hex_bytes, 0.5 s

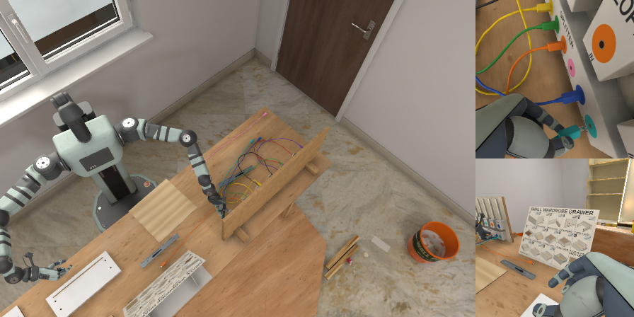R -701 1655 339, 44 62 65, 83 -1 -55, 15, tips 12 20 105, 12 59 105, 5 37 62, -8 34 55. L 1 1834 641, 12 59 -80, -42 -70 -58, 2, tips 15 -29 105, 13 -50 106, 6 -38 53, -8 -37 48. Base. Camera 1892, 4 88 48, 100 -5 0

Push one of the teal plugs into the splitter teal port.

805800802800800800CF780080080080080080080080080080080080085180B8597F6851812FEB800800800800800800800800800800800800800800800
